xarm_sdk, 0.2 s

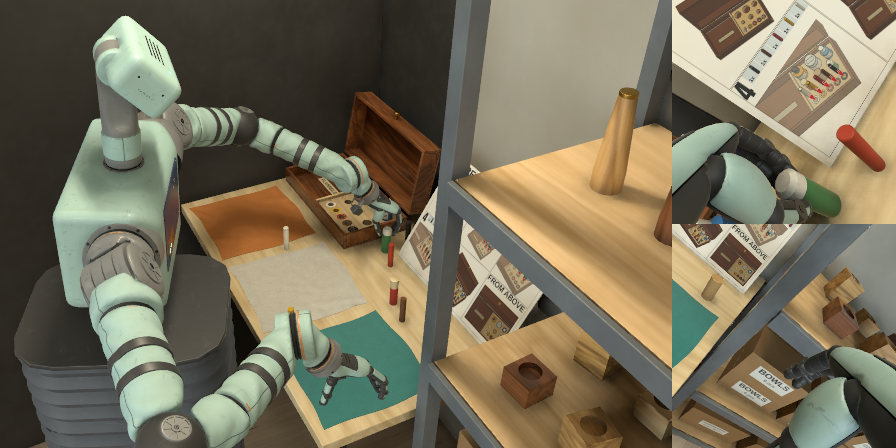R 400 -259 202, 0 0 -100, 99 17 0, 81, tips 13 -10 103, 18 89 104, 3 90 105. L 543 399 61, 0 0 -100, -99 -14 0, 16, tips 13 -24 104, 18 -55 105, 3 -50 105. Base. Camera 313 -1149 1218, 5 81 -59, 100 -6 0
right.set_servo_cartesian([399.9, -258.6, 202.2, -180.0, -0.1, 99.9])
right.set_gripper_position(850)
right.move_thumb(12.7, -10.4, 103.3)
right.move_index(17.8, 89.0, 104.3)
right.move_middle(3.4, 89.7, 105.3)
left.set_servo_cartesian([542.9, 399.1, 60.6, 179.9, 0.2, -82.0])
left.set_gripper_position(170)
left.move_thumb(12.7, -23.8, 104.4)
left.move_index(17.8, -55.0, 105.3)
left.move_middle(3.1, -49.8, 105.3)
base.move(0.0, 0.0, 0.0)

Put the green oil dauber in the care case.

right.set_servo_cartesian([400.0, -258.7, 202.1, -180.0, -0.1, 99.9])
right.move_thumb(12.6, -10.3, 103.3)
right.move_middle(3.4, 89.6, 105.3)
left.set_gripper_position(2)
left.move_thumb(13.6, -35.2, 101.4)
left.move_index(17.0, -46.7, 102.7)
left.move_middle(3.6, -47.1, 103.6)
base.move(0.1, -0.2, 0.0)
